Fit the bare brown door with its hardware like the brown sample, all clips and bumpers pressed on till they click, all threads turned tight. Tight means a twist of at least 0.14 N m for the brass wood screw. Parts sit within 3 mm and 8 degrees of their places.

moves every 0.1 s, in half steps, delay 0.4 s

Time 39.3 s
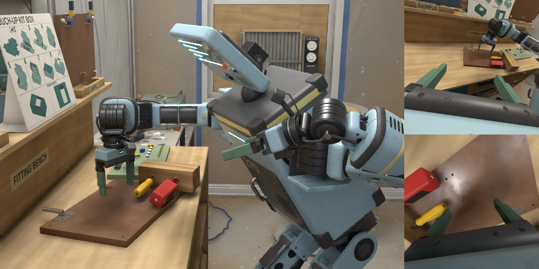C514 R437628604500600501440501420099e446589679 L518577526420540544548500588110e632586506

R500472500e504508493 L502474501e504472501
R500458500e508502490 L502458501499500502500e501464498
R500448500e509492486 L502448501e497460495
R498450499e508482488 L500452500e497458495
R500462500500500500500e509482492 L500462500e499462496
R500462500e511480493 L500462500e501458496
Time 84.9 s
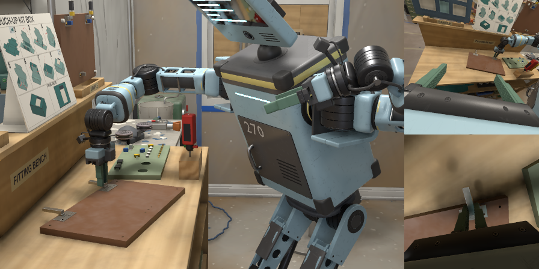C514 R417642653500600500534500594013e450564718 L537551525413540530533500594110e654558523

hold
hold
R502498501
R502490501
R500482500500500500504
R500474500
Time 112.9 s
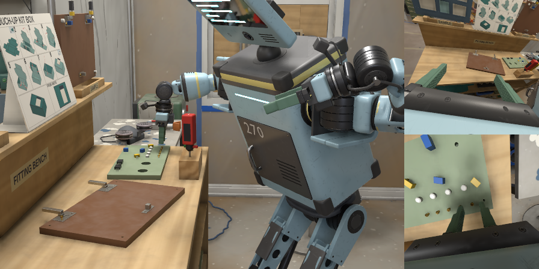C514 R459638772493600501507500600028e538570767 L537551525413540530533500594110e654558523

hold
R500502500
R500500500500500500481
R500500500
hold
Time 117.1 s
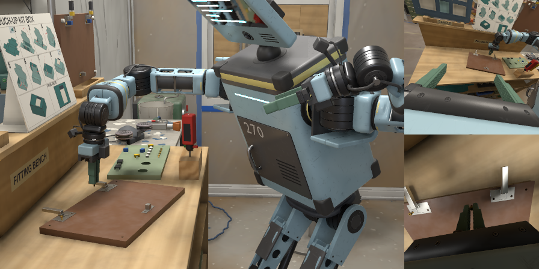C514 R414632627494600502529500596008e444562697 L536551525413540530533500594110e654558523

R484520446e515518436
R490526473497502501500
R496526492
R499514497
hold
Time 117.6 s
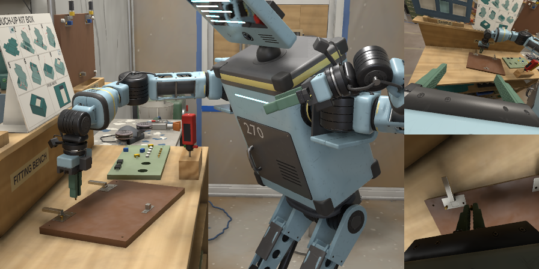C514 R406633601494600503533499594008e445565667 L537551525413540530533500594110e654558523

R499502502
hold
hold
hold
R500502500
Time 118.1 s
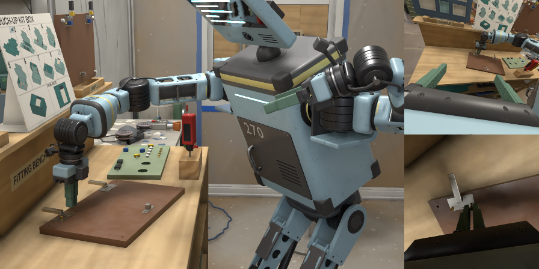C514 R405637597493600502534500594008e446568662 L537551525413540530533500594110e654558523

R500506500
R498508499
R498510499
R500512500
R500512500
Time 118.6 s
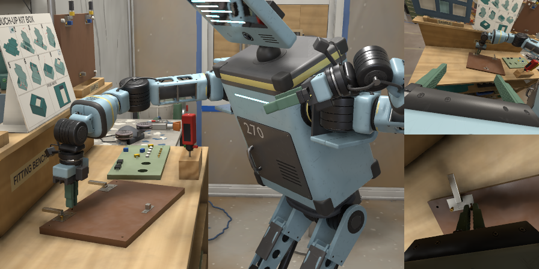C514 R405638598493600502534500594008e446568662 L537551525413540530533500594110e654559523

R500512500
R500510500
R499506502
hold
hold
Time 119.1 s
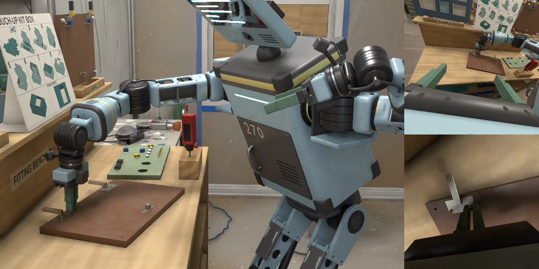C514 R405641598494600502534500594008e446570662 L537551525413540530533500594110e654559523

R499504502502500501510
R499504502502500501508
R500504500500500500500
hold
R500494500
R500486500
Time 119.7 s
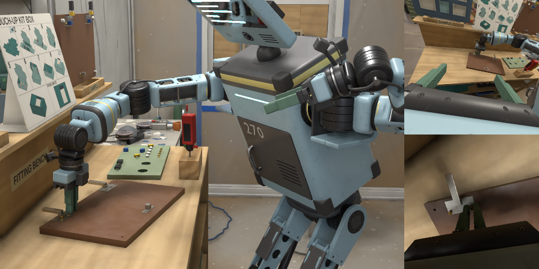C514 R405642598493600503534500594017e446570661 L537551525413540530533500594110e654558523

R500476500500500500504
R500468500
R503464509
R508466526500498500500
R514474551500496500503e487472565
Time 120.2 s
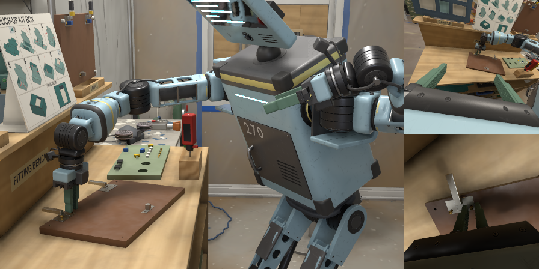C514 R405640597493600502534500594016e446570661 L537551525413540530533500594110e654559523

R524488580501496498500
R531498597501496498500
R533502604499496497500
R531498603499496497504
R531498601501496498500e514490604
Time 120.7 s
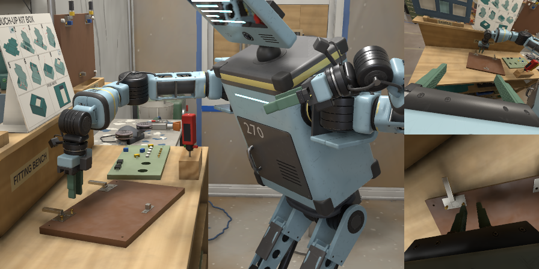C514 R407632606493600502532500595023e444564670 L537551524413540530533500594110e654558523

R531500601501494498500e522490604
R533500602e529496603
R533500604501496498504e535500596
R531500603501494498500e543500597
R531500601501494498500
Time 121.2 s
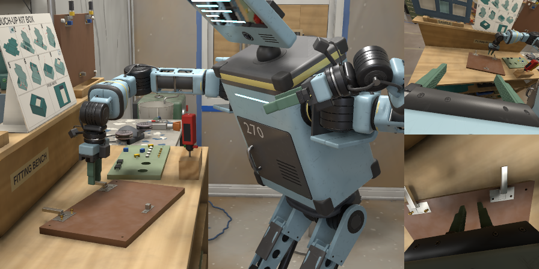C514 R416632633494600501528500596027e444562701 L537551525413540530533500594110e654558523

R531500601501496498500
R531500601501496498504
R531502601501496498500
R531502601501494498500
R531502601501494498500
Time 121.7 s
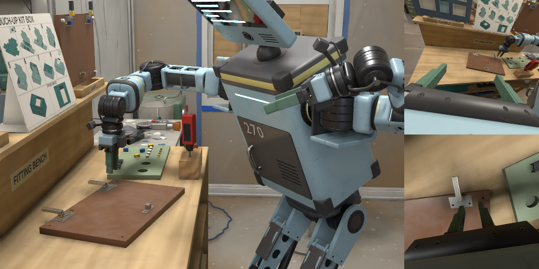C514 R425632661495600501523500597031e455561728 L537551525413540530533500594110e654558523

R531504601501496498500
R531506601501496498500
R531506601501496498500e595512549
R531506601501496498500e595514544
R531506601501496498500e594514536
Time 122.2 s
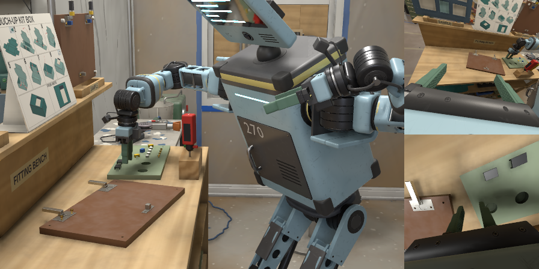C514 R434632689496600500519500598035e476564751 L537551525413540530533500594110e654558523

R531504601501494498500
R531506601501494498500
R531506601501496498500
R529506603500496500500e577504509
R531506603500496500500e568504504
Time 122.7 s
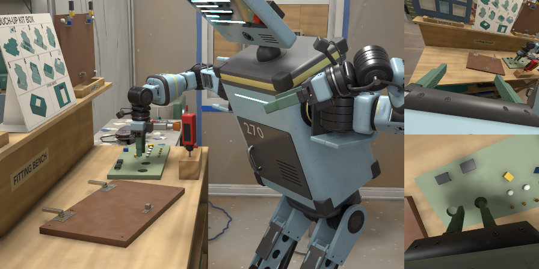C514 R443634717498600500515500599035e502567764 L537551525413540530533500594110e654559523

R530506599501496498500e563504502
R530506594501494498500e549500499
R525504578e539500498
R518502559
R511502537500498500500
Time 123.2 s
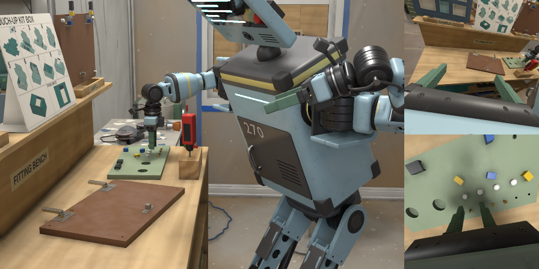C514 R452635746499600500510500599035e524568768 L537551525413540530533500594110e654558523

R505500523
R503500511
R503500505
hold
hold
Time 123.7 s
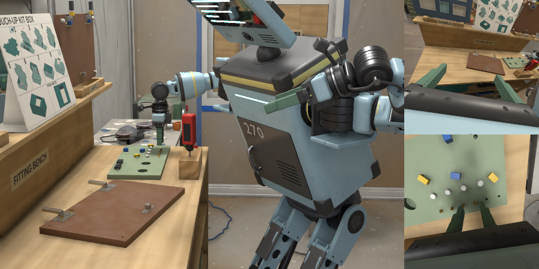C514 R458636762499600499507501600035e534568767 L537551525413540530533500594110e654559523

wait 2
R499514502501500498488
R501524503501500498484
R501528503
R500526500
R500518500
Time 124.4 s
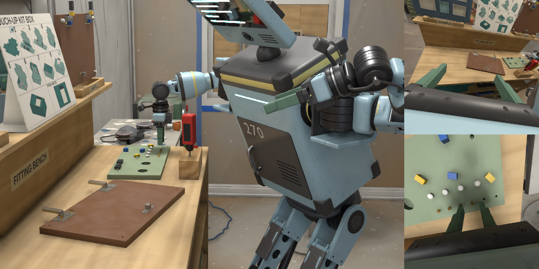C514 R458636764499600500507500600035e534568767 L537551525413540530533500594110e654559523

R500510500
hold
hold
R500500500499500502481
Re504508499
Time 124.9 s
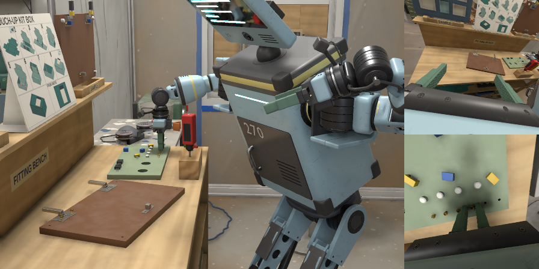C514 R458643764500600500507500600019e533568767 L537551525413540530533500594110e654559523

hold
hold
hold
hold
R500484500
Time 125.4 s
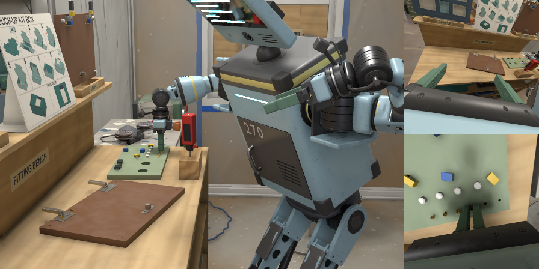C514 R458643764499600500507500600009e533569767 L537551525413540530533500594110e654558523

R499466496
R493450477
R485446451501502498500e485494501
R477464423501506498500e468498502
R472488406500506500500e453500501
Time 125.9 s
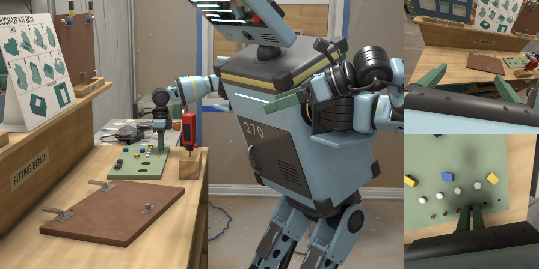C514 R458642764499600500507500600008e533569767 L537551525413540530533500594110e654558523

R470500399500506500500e445504501
R469502397500508500500
R469500397500508500500
R469500397500506500500
R469500397498506499500
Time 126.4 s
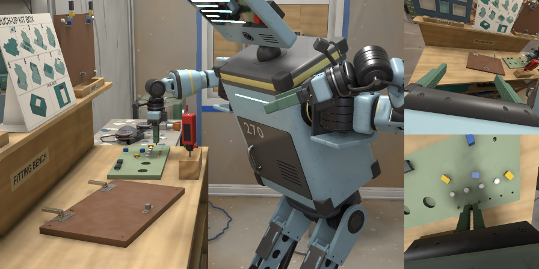C514 R454632748500600500510500599008e527567768 L537551525413540530533500594110e654558523

R471500397498506499500
R471500397499506502500
R469500397499508502500
R469500397500508500500
R469500399500506500500
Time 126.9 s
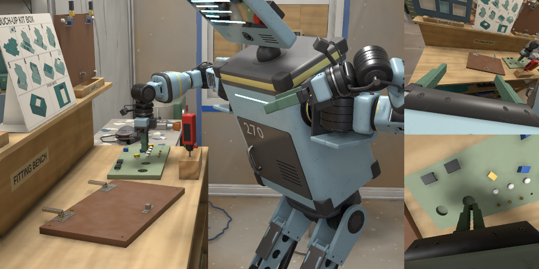C514 R445632720500600500517500599008e506566765 L537551525413540530533500594110e654559523

R469500399498506499500
R471500397498508499500e415490433
R471500397500508500500e418486424
R469500397499506502500e426490420
R471502397500506500500e432494414
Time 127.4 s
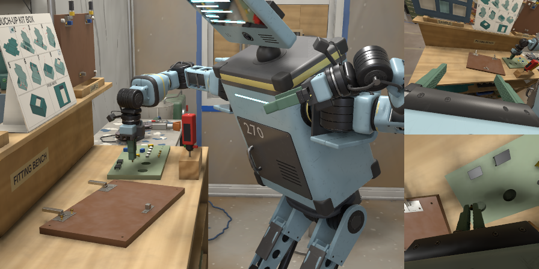C514 R436632692500600501523499597008e480565754 L537551525413540530533500594110e654559523

R470500399500506500500e440494415
R470504406499506502500e449496413
R475510418499506502500
R483516444497504501500
R492528472
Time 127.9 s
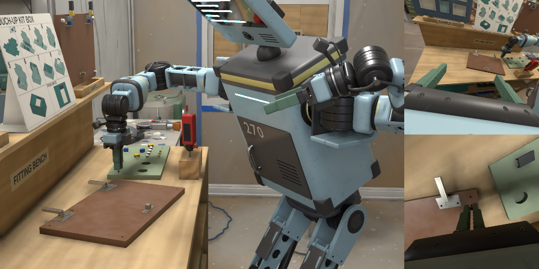C514 R428632663500600501530499595008e458562732 L537551525413540530533500594110e654558523

R497524491
R500514500500500500500
R499508502
hold
R500500500
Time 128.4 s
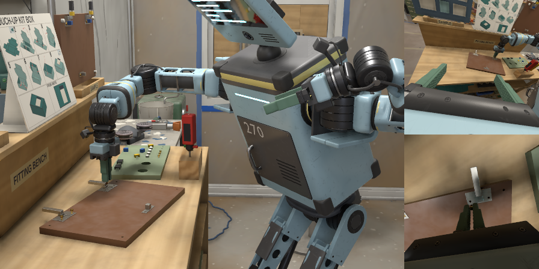C514 R422636645500600500534500594008e449563715 L536551524413540530533500594110e654558523

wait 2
R500500500
R498504499
R498510499
R500512500
R500510500
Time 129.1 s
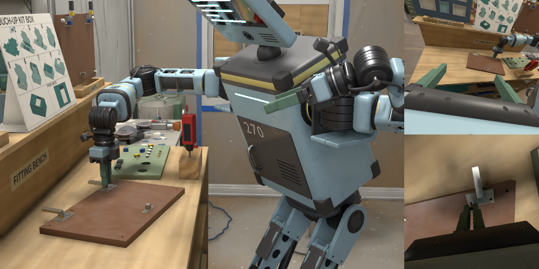C514 R422638645500600500534500594008e448564714 L537551525413540530533500594110e654558523

R500510500
R500512500
R500510500
R500506500
hold
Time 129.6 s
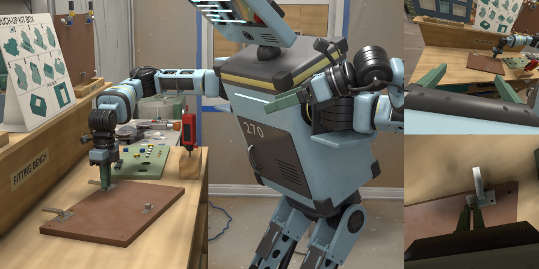C514 R422640644500600500534500594008e448565714 L537551525413540530533500594110e654558523

hold
R500500500
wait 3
R500500500500500500510
R500500500500500500508
hold
hold
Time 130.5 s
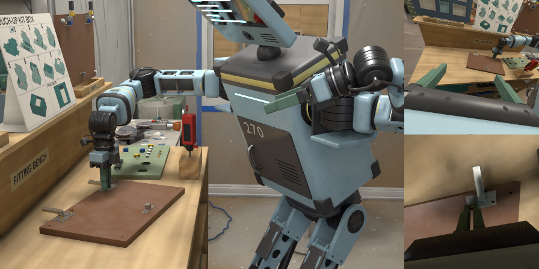C514 R422642644500600500534500594008e448566714 L537551525413540530533500594110e654558523

R500498500
R500492500
R500484500500500500504
R500472500
R501466504500500500505
R504464518500498500500
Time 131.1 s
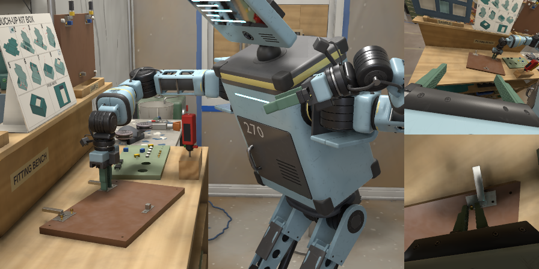C514 R422641644500600500534500594016e448566714 L537551525413540530533500594110e654558523

R512470540500498500503
R523482569500496500500
R530494592500492500503
R531500603500492500500
R533500604500494500503
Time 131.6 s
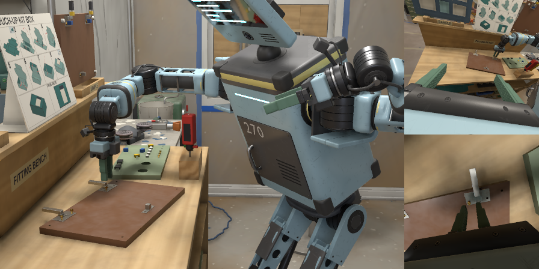C514 R423633647499600500533500594024e449563716 L537551524413540530533500594110e654558523

R533500604501494498500
R533500604501492498504
R533500604500492500500
R533500604500492500500
R533502602501492498500
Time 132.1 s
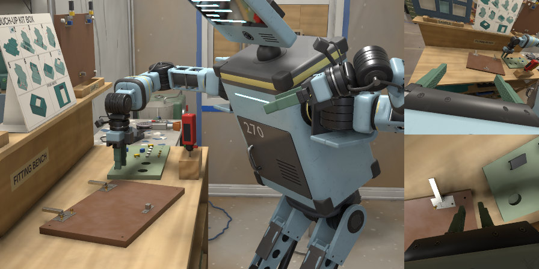C514 R431632673499600500527501596030e463564739 L537551525413540530533500594110e654558523

R533504602503494499500e593508550
R531506603502494501500e597510543
R531506603500492500500e598510535
R531506603500492500500e593508525
R533510602500494500500
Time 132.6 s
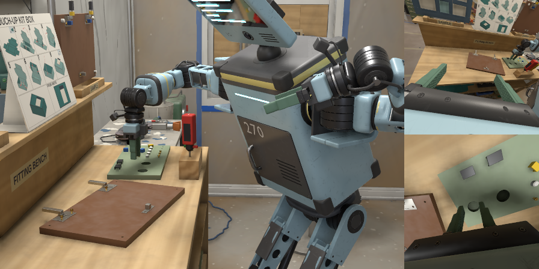C514 R440632702500600500520500598034e487564758 L537551525413540530533500594110e654558523

R533508602500494500500
R531508601500492500500
R529508596502492501500e568502504
R528508587502494501500
R520506566501496498500
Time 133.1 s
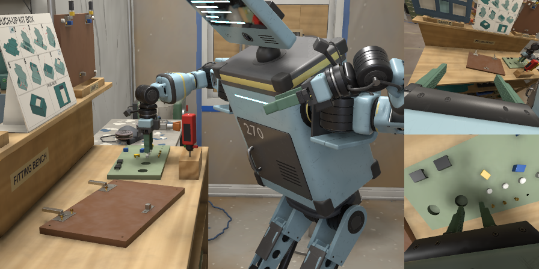C514 R450634730500600499514501599034e514567767 L537551525413540530533500594110e654559523

R513504544501496498500
R508502528
R505502516
hold
hold
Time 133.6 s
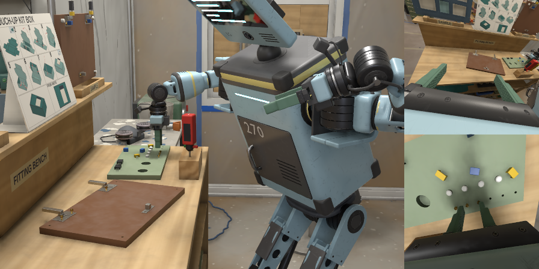C514 R457636753500600500508500600034e530566768 L537551525413540530533500594110e654558523

R500500500
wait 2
R502512501500500500489
R501524503500500500485
R499526502e500512500
R500524500
R500518500
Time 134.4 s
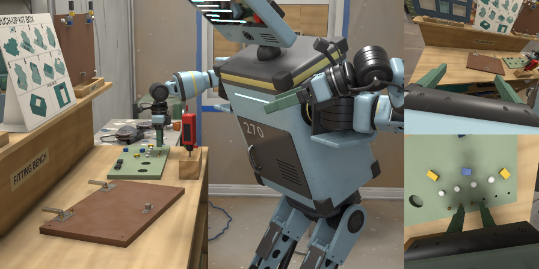C514 R458636756500600500507500600034e532565768 L537551525413540530533500594110e654558523

R500510500
R500504500
R500502500
R500500500500500500481
R500500500
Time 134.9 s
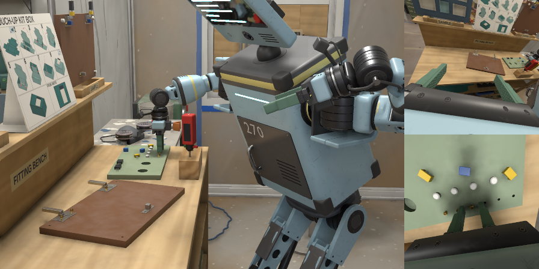C514 R458643756500600500507500600025e531567768 L537551525413540530533500594110e654558523

hold
hold
hold
hold
R500484500
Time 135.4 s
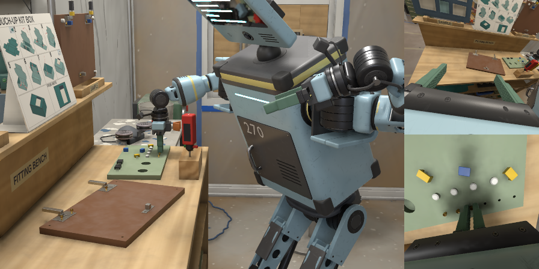C514 R458643756500600500507500600008e531567767 L537551525413540530533500594110e654558523

R499464496
R492448474500502500500
R486444449500504500500
R475464422500506500500e461500502
R469488403500508500500e441510499
R467500396500508500500
R468502394500508500500
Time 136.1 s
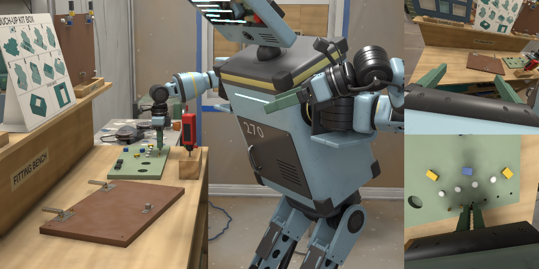C514 R457636754500600500508500600008e531565768 L537551525413540530533500594110e654558523

R468498394498508499500
R468500394498508499500
R467502396500508500500
R467500396500508500500
R467500396500508500500
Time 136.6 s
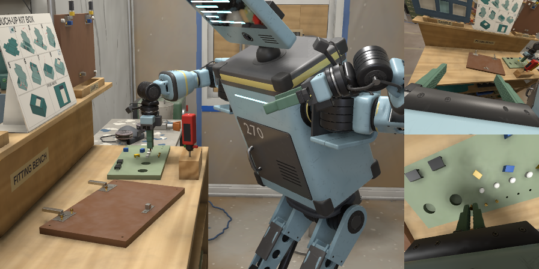C514 R449632728500600501515500599008e515565767 L537551525413540530533500594110e654559523

R468500394500508500500
R468500394499508502500
R467500396497510501500e409492432
R467500396498508499500
R467500396500508500500
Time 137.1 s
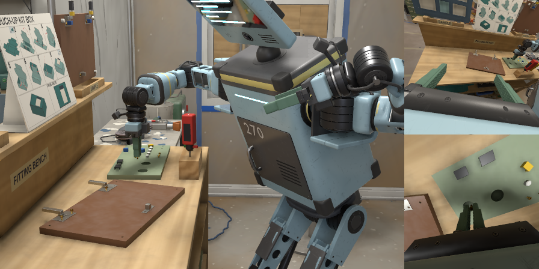C514 R440632699500600501522499598008e487565758 L537551525413540530533500594110e654559523

R472506402500508500500
R472508413499508502500
R482518441
R491526470
R496524488e492500487
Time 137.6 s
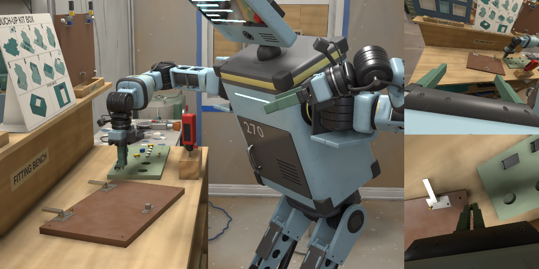C514 R431632670500600501530499595008e463563739 L537551525413540530533500594110e654558523

R499516497
hold
R499502502
hold
hold
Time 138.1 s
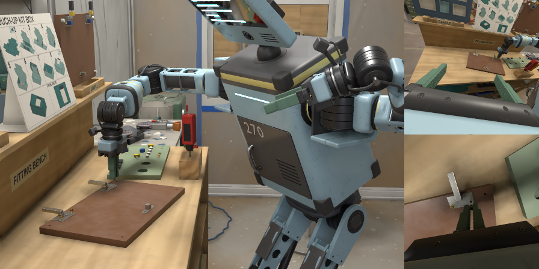C514 R426637656500600500533500594008e454564726 L537551525413540530533500594110e654558523

hold
R500504500
R500508500
R498510499
R497510501
R500512500
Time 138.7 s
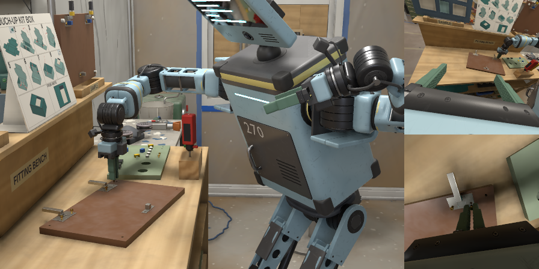C514 R426638656499600500533500594008e454564726 L537551525413540530533500594110e654558523

R500512500
R500512500
R500508500
hold
hold
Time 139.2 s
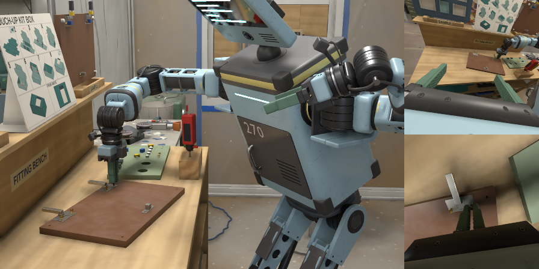C514 R426641656499600500533500594008e454565725 L537551525413540530533500594110e654558523

R500502500500500500510
R500502500500500500508
hold
hold
R500498500
R500490500
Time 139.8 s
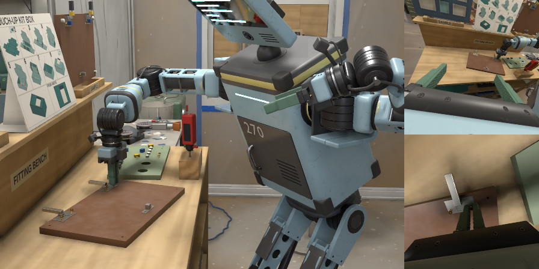C514 R426642656499600500533500594009e453566725 L537551525413540530533500594110e654558523

R500480500500500500504
R500470500
R503464505
R506464521
R514470541500498500505
R525484572500494500500
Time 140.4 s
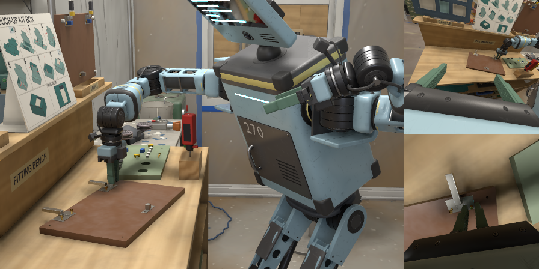C514 R426640656499600500533500594020e454565725 L537551525413540530533500594110e654558523

R533494597500490500504
R536500607500490500500
R536500607500492500504
R536500605501492498500
R536502605501490498500
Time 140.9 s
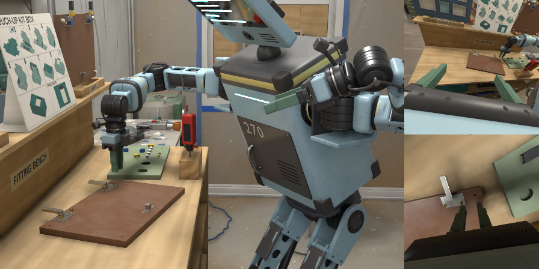C514 R429632665499600500531500595025e460563735 L536551524413540530533500594110e654558523

R536504605500490500500
R534504606500492500500e604508550
R534506606500492500500e601512538
R536510605501490498503e603510532
R535510604500490500500
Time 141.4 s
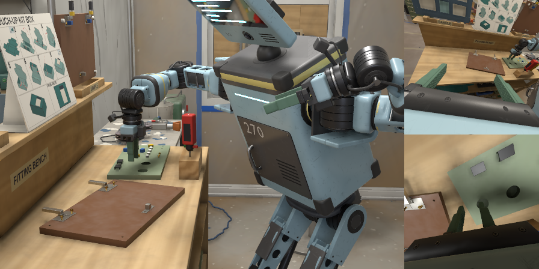C514 R439632695500600500523500597033e484564756 L537551525413540530533500594110e654558523

R535512604500492500500
R534510600502492501500
R530508592502492501500e566496503
R523508569500494500500e551502500
R516506547501496498500e532504500
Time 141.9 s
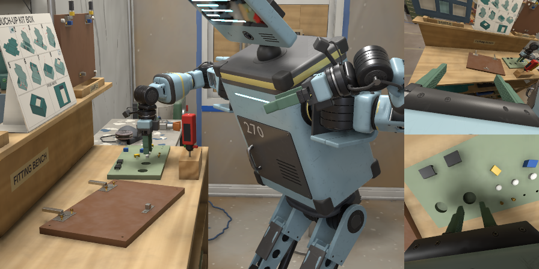C514 R449634724500600499514501599036e513566767 L537551525413540530533500594110e654558523

R508502528e515500501
R503500516502498501500
hold
R501500503500500500500
R500500500
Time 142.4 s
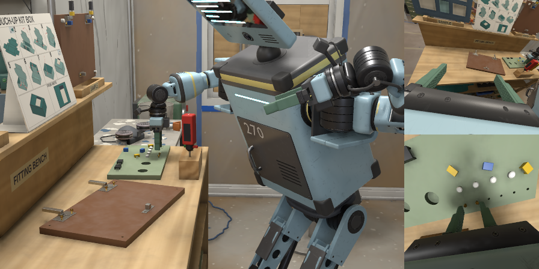C514 R457636746500600500508500600036e529566768 L537551525413540530533500594110e654558523

hold
hold
R500512500500500500487
R501524503500500500483
R501528503
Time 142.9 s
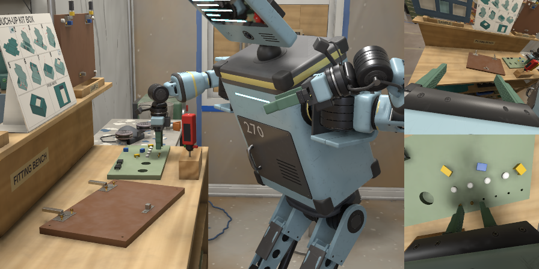C514 R458636748500600500507500600036e530565768 L537551525413540530533500594110e654558523

R500524500
R500518500
R500510500
hold
hold
